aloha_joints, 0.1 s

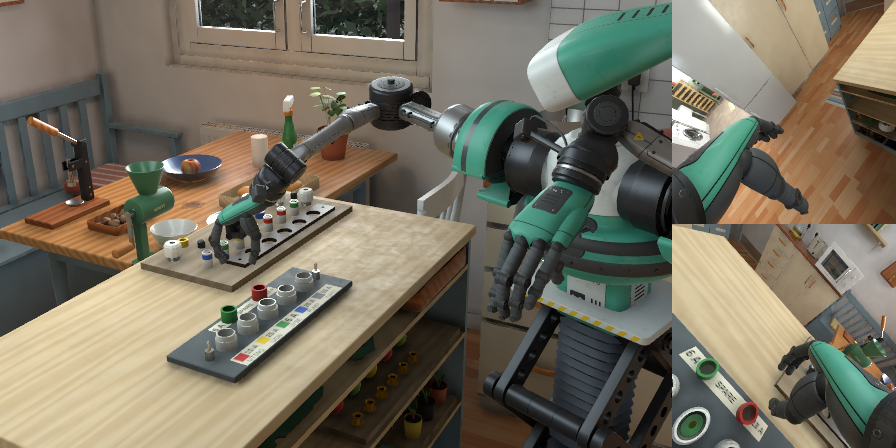R joints 50 102 -51 113 -121 70 -102, 421 -535 98, -1 0 -100, 59 -81 -1, 44, tips 15 17 124, 24 76 125, 6 76 125, -10 40 66, -21 39 59. L joints 107 58 -67 122 79 -97 60, 443 170 298, 0 0 -100, -100 0 0, 96, tips 15 12 123, 21 -106 124, 4 -106 125, -13 -107 122, -28 -104 102. Torso joints 265. Base. Camera 1178 696 747, -59 -72 -38, -77 64 -2
[1.870, 1.012, -1.172, 2.124, 1.379, -1.701, 1.053, 1.00, 0.015, 0.012, 0.123, 0.021, -0.106, 0.124, 0.004, -0.106, 0.125, -0.013, -0.107, 0.122, -0.028, -0.104, 0.102, 0.875, 1.774, -0.898, 1.980, -2.117, 1.219, -1.782, 0.45, 0.015, 0.017, 0.124, 0.024, 0.076, 0.125, 0.006, 0.076, 0.125, -0.010, 0.040, 0.066, -0.021, 0.039, 0.059, 0.265, 0.000, 0.000, 0.000]

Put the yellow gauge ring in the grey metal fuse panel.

[1.871, 1.012, -1.172, 2.124, 1.379, -1.702, 1.053, 1.00, 0.015, 0.012, 0.123, 0.021, -0.106, 0.124, 0.004, -0.106, 0.125, -0.013, -0.107, 0.122, -0.028, -0.104, 0.102, 0.860, 1.788, -0.897, 1.849, -2.088, 1.198, -1.808, 0.46, 0.015, 0.017, 0.124, 0.024, 0.076, 0.125, 0.006, 0.077, 0.125, -0.010, 0.040, 0.066, -0.021, 0.039, 0.059, 0.265, 0.000, 0.000, 0.000]
